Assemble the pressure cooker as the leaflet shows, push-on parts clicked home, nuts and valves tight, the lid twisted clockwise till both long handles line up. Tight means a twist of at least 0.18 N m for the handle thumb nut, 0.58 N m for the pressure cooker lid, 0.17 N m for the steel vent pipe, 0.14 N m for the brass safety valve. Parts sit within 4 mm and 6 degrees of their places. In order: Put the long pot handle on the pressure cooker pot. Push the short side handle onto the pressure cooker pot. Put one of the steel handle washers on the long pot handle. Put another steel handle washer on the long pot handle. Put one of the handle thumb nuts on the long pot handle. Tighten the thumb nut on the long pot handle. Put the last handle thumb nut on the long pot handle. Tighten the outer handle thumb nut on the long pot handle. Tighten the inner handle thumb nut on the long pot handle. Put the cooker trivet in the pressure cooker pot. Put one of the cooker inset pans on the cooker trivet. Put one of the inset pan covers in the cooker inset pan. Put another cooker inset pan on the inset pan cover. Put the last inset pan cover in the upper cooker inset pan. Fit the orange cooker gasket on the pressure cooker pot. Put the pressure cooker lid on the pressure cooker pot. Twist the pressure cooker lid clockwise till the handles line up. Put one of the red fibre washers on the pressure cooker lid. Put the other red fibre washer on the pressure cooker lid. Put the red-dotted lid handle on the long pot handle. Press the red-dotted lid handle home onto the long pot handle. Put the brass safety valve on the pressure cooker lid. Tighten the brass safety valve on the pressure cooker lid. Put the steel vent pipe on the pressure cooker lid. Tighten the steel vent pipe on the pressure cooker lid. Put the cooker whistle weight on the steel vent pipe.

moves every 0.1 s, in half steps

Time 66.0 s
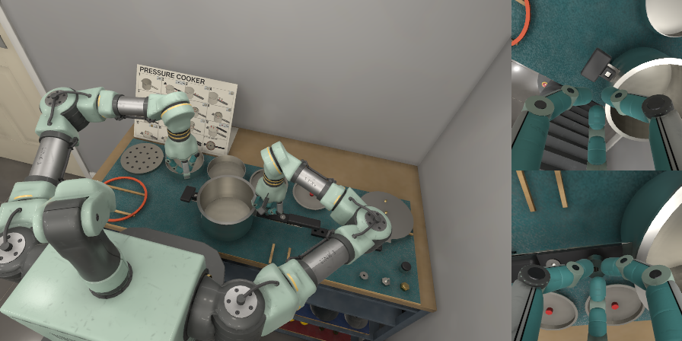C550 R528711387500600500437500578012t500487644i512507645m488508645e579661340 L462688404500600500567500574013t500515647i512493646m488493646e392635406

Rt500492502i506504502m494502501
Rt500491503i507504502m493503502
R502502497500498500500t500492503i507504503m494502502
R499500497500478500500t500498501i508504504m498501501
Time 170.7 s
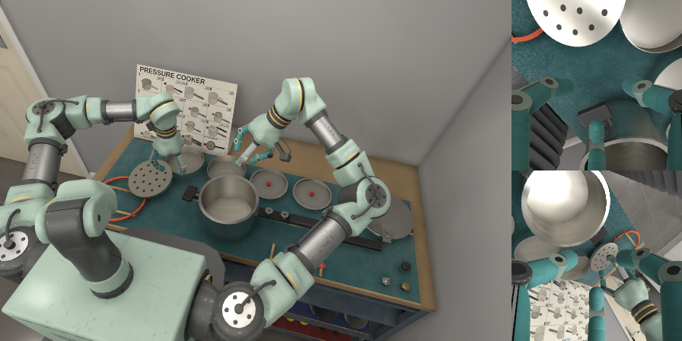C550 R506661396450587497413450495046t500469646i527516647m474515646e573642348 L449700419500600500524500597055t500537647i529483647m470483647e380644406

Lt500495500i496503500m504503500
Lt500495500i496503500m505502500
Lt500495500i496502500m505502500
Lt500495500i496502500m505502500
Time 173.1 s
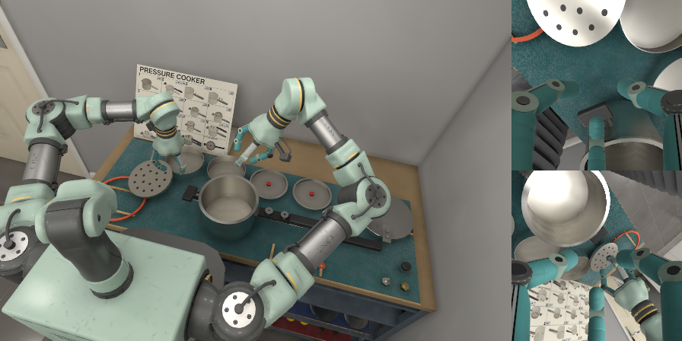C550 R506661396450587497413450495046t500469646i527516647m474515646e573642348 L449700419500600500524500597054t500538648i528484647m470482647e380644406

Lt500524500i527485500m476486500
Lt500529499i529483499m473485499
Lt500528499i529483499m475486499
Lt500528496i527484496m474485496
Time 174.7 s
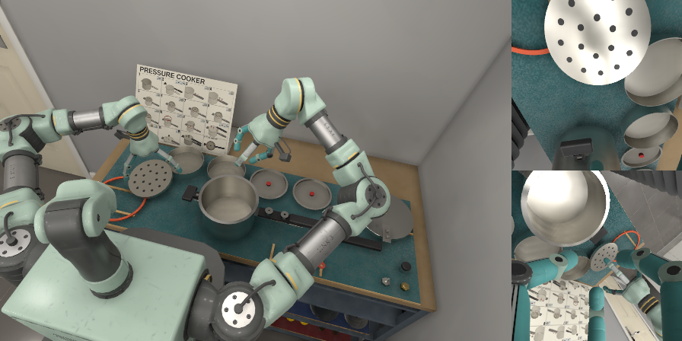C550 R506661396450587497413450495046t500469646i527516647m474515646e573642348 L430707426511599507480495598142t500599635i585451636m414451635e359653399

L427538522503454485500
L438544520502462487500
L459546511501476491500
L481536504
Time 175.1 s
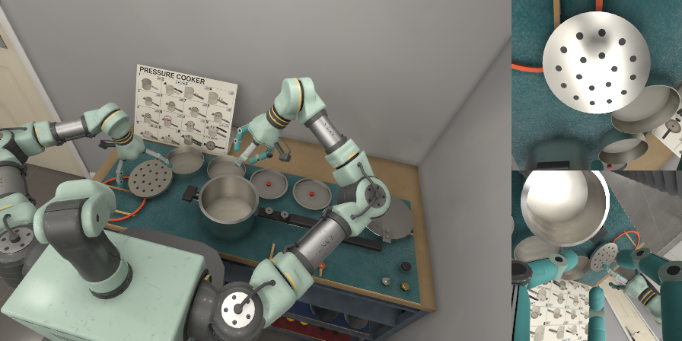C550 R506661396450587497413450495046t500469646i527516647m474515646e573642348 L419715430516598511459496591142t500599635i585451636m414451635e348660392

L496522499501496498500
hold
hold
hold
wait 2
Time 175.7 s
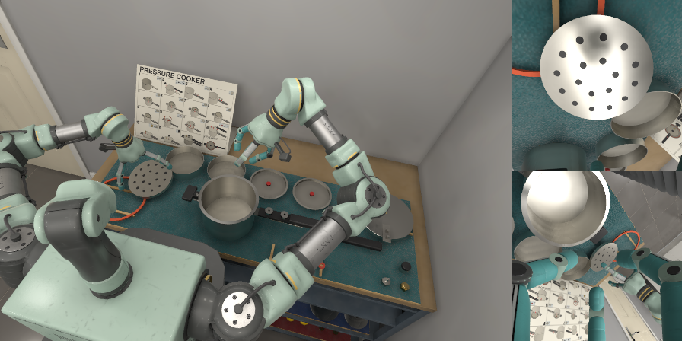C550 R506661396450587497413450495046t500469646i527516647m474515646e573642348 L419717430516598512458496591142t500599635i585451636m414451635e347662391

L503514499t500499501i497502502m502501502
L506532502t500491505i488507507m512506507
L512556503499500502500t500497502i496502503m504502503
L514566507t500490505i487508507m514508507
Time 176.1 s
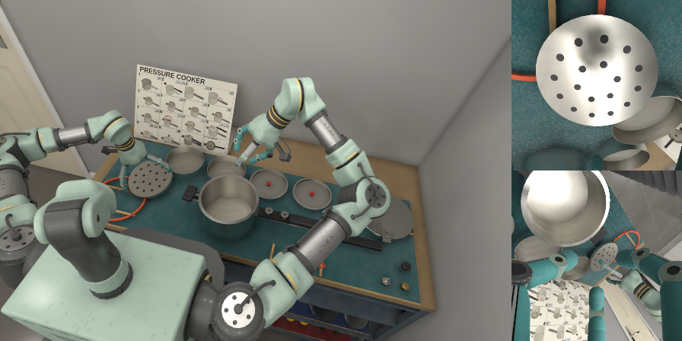C550 R506661396450587497413450495046t500469646i527516647m474515646e573642348 L420722431516598511458496591142t500593639i578455640m421454640e348665392

L513564506t500504498i506497497m495497497
L509550504502500501500t500504498
L504534501
L503524499
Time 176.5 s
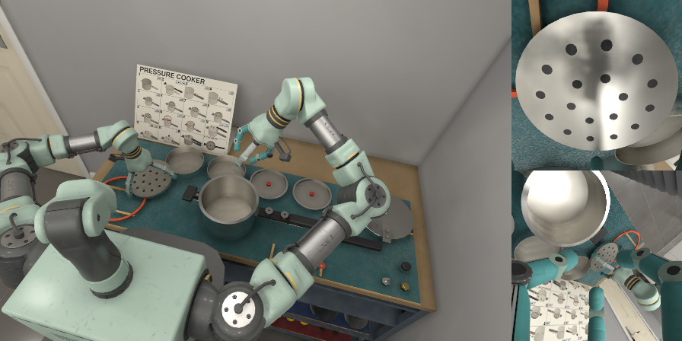C550 R506661396450587497413450495046t500469646i527516647m474515646e573642348 L422732432515598511458496591142t500596637i583452638m417452637e351670393

L503514499i501499499
hold
hold
hold
hold
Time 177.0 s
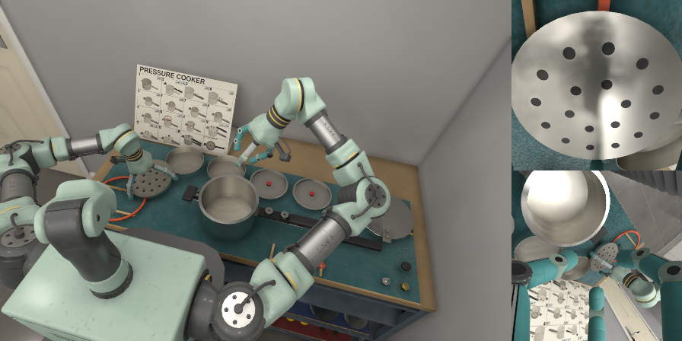C550 R506661396450587497413450495046t500469646i527516647m474515646e573642348 L422734432515598512458496591142t500597637i584451637m416451637e351671393

hold
hold
L501494498
hold
hold
L499498497
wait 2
Lt500496503i496503503m504502503
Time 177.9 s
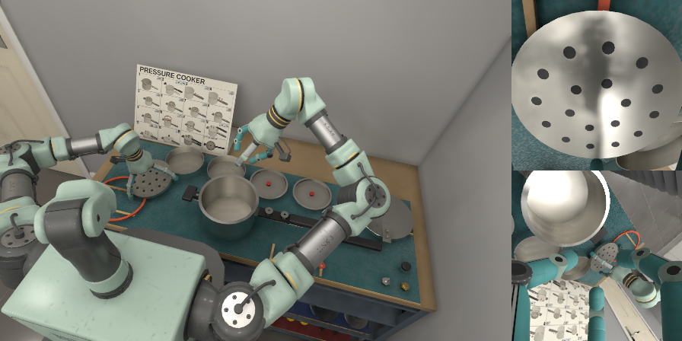C550 R506661396450587497413450495046t500469646i527516647m474515646e573642348 L422734432515598512458496591142t500597637i584452637m416451637e351671393

hold
Lt500496503i496502503
Lt500496503i497502503m503502503
Lt500496503i497501503
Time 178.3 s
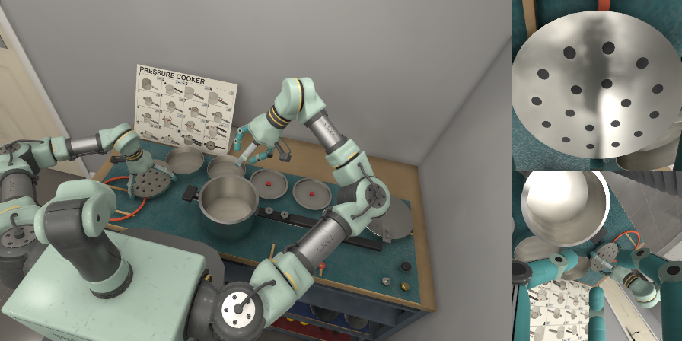C550 R506661396450587497413450495046t500469646i527516647m474515646e573642348 L422734432515598512458496591142t500591641i580454641m420454640e351671393

Li496502503m503502503
Lt500496502i495503503m504503503
Lt500496502i495503503m505503503
Lt500500499i498501501m502501501
Lt500496502i492505504m508505504
Lt500490503i485509506m515509506
Lt500486505i480511507m519511507
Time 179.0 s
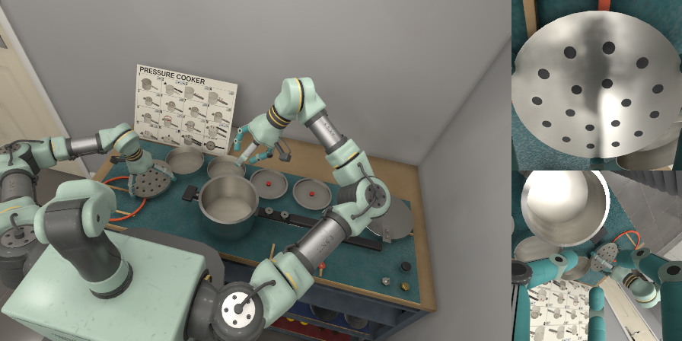C550 R506661396450587497413450495046t500469646i527516647m474515646e573642348 L422734432515598511458496591142t500588643i576457643m424457643e351671393

L500492500
L500486500m518509507
L501476498
L501468498
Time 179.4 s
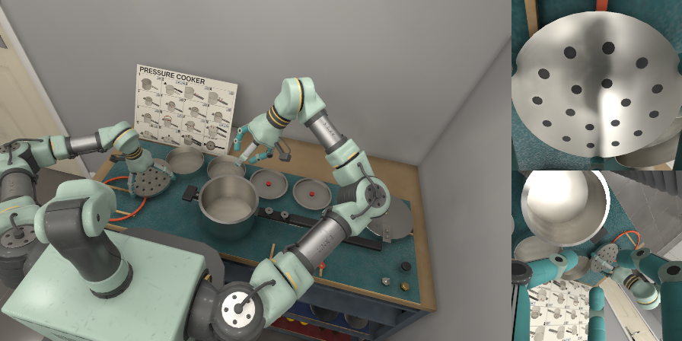C550 R506661396450587497413450495046t500469646i527516647m474515646e573642348 L422732432515598511458496591142t500587643i575457643m424457643e351670393

L499470497
L499480497
hold
hold
hold
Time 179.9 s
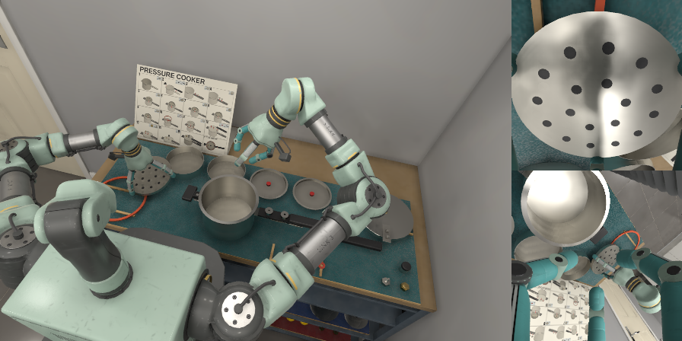C550 R506661396450587497413450495046t500469646i527516647m474515646e573642348 L422729432515598511458496591142t500587643i575457643m424457643e351669393

L501484498t500476506i466519508m534518508
L502472497t500459507i445531504m556531505
L507452493500502500500t500454506i438535501m563535502
L516438487501506503500i437536501
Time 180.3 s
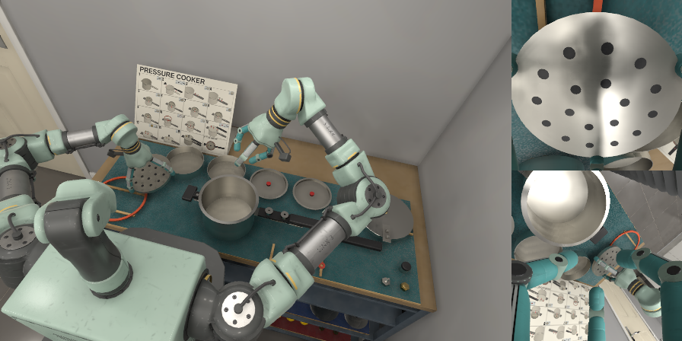C550 R506661396450587497413450495046t500469646i527516647m474515646e573642348 L423724432515598511459496591142t500585644i575457644m425457643e351667393

L533426477499512504500
L548422465500518507500m563535501
L562424455500522507500
L570428451499526509500
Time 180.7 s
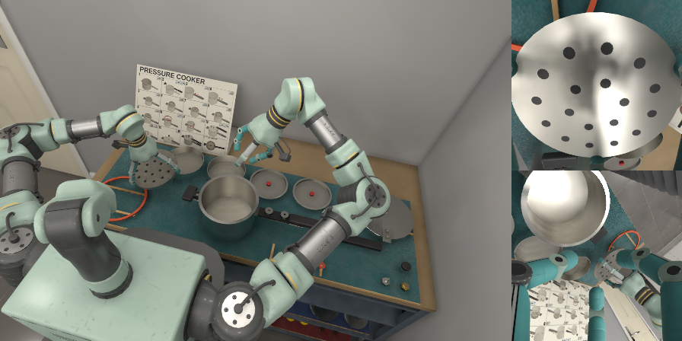C550 R506661396450587497413450495046t500469646i527516647m474515646e573642348 L432711426513599510469494595142t500585644i575457644m425457643e356659397

L578434447499528509500
L580442443496530509500
L582448440497530508500
L584452441496532509500
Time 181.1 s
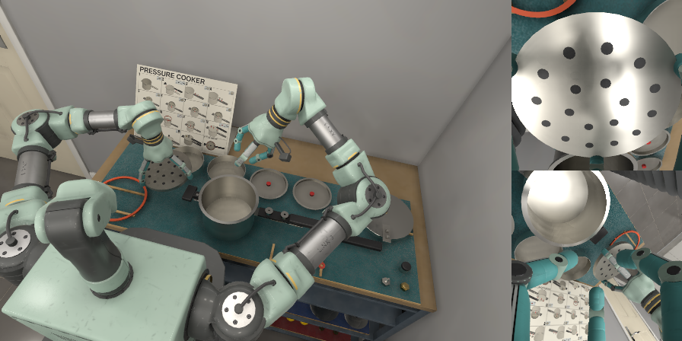C550 R506661396450587497413450495046t500469646i527516647m474515646e573642348 L446701416509599507488494599142t500585644i575457644m425457643e369651403

L585454439497532508500
L585454439497532508500
L585456439497532508500i436535500
L584454441497532508500
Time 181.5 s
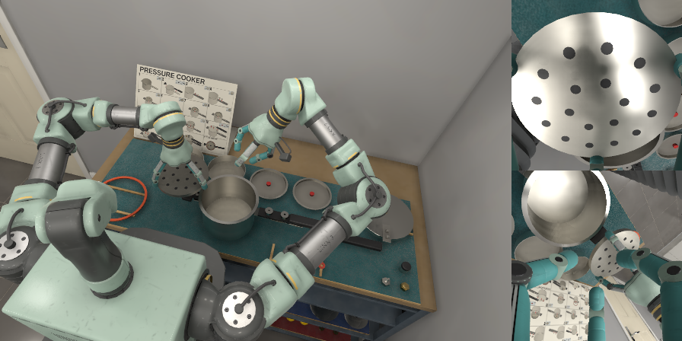C550 R506661396450587497413450495046t500469646i527516647m474515646e573642348 L461694405504600504508496600142t500585644i574457644m425457643e387644407

L580456443495530507500
L572460448495528504500
L559466456497524493500
L544474464500518478500
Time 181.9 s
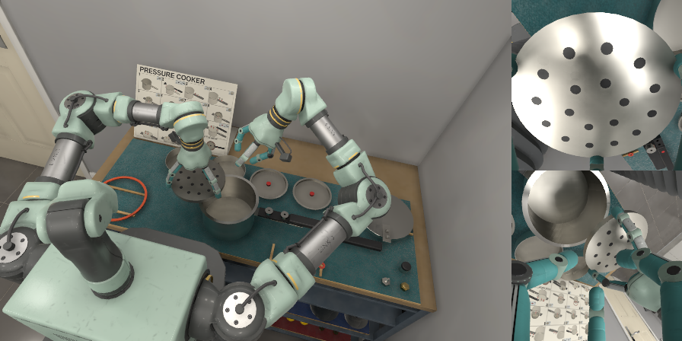C550 R507661396450587497413450495046t500469646i527516647m474515646e573642348 L474687396504600501525498597142t500585644i574457644m425457643e402638407

L522482479502512462500
L506490487503506453500
L499496497502504451500m564534501
L502498497504502452500
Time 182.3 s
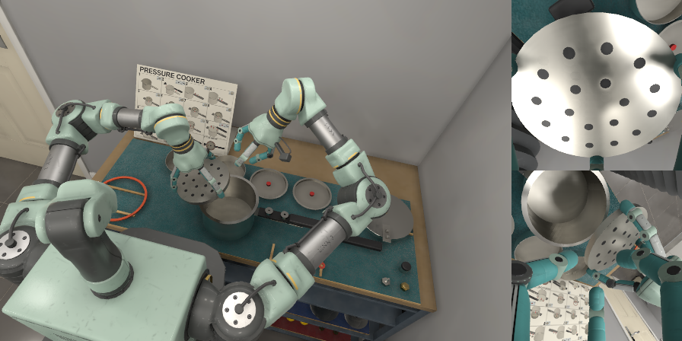C550 R506661396450587497413450495046t500469646i527516647m474515646e573642348 L477686394531595502527490596142t500585644i574457643m425457643e394646408

L510500500504504452500
L518500498507506451500
L524500500508508452500
L529500500509508455500
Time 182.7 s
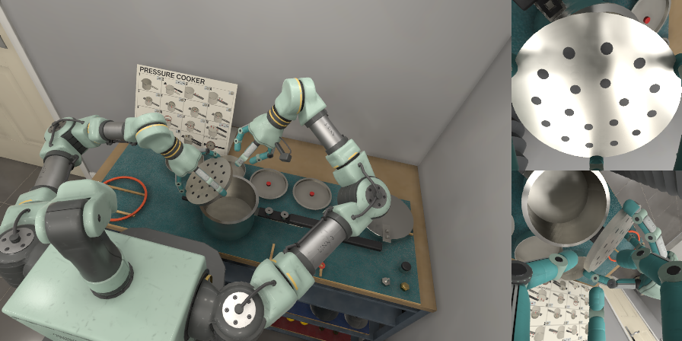C550 R506661396450587497413450495046t500469646i527516647m474515646e573642348 L481686394557582503526478594142t500585644i575457643m425456643e384660407

L533500501510508456500
L538500502510508456500
L540502501513510456500
L540502501514508459500
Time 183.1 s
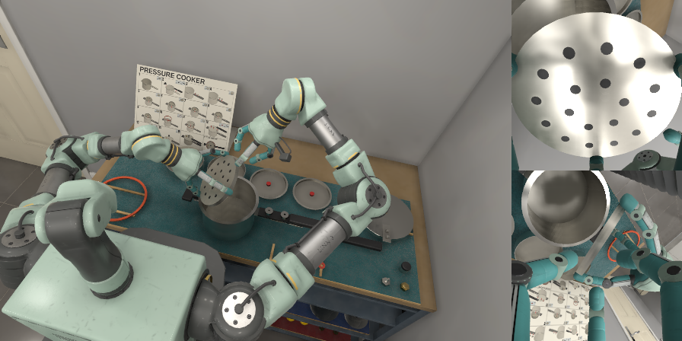C550 R506661396450587497413450495046t500469646i527516647m474515646e573642348 L489686395577564505524465591142t500585644i575457643m425456643e381675404

L536500500512508465500
L528498498509506472500
L516498499
L507498497503500492500
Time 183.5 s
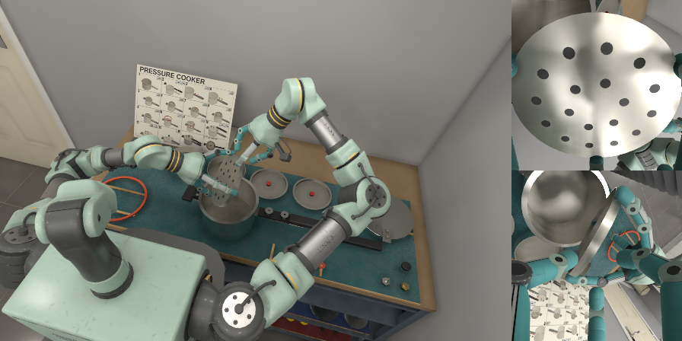C550 R506661396450587497413450495046t500469646i527516647m474515646e573642348 L494686395586551505521457588142t500585644i575457643m425456643e380685400

hold
Li435534500m564534501
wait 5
L497498498
hold
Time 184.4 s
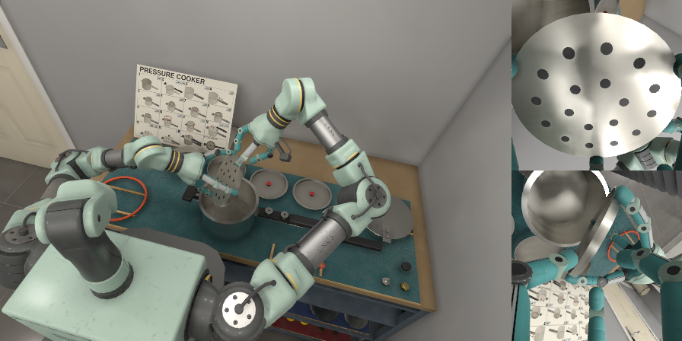C550 R506661396450587497413450495046t500469646i527516647m474515646e573642348 L494686395586550505520457588142t500584644i574457643m425456643e380686400

hold
R496508495i499499500m501500500 L499498497
R494518491t500510497i486492495m513493495
R490526490t500502500i497498500m502499500
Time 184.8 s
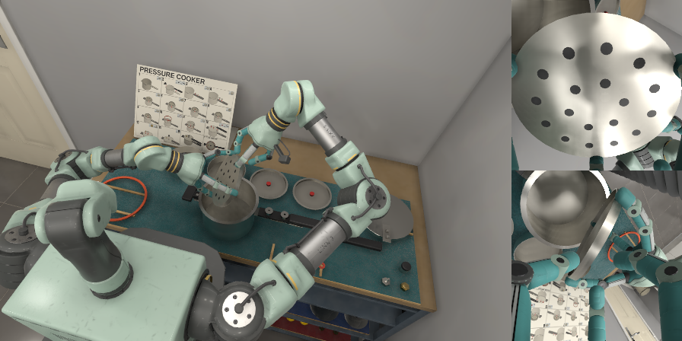C550 R506663395450587497413450495034t500474645i521512645m479512644e573643348 L494686395586550505520457588142t500584644i574457643m425456643e380686400

R486526493t500509498i489494496m511494496
R482526495t500519492i477487487m523487487
R481524496t500502500i497498500m503498500
R483522496t500492504i510506505m489506505
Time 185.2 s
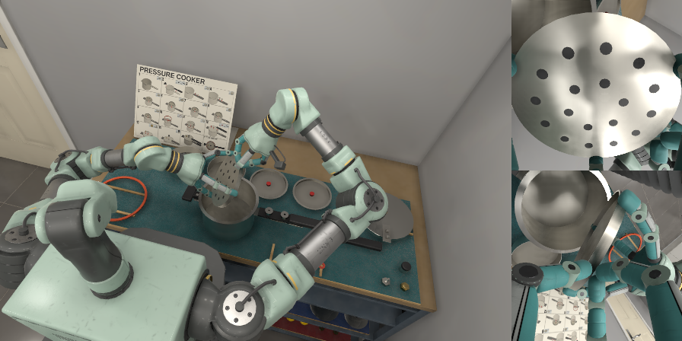C550 R503667395450587497413450495009t500485641i510505641m491505641e573646348 L493687395586551505520457588142t500584644i575456643m426456643e380686400

R483520496t500485506
R488518497499500502500t500485506m490506504 Lt500458505
R489516498t500485506
R492512497t500485506
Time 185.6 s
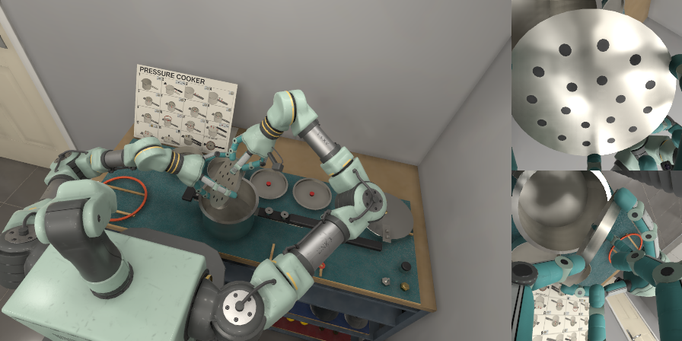C550 R503669395451587498413451495037t500473646i523513647m477513647e573647348 L493688395585552505521458589141t500571648i578458642m435460647e380686400

Rt500486505 Li430535502m560536500
Lt500479499i438534490m545528486
Rt500504499 Lt500472492i464524469m531521471
Rt500508498 Lt500524498i516494504m484493504
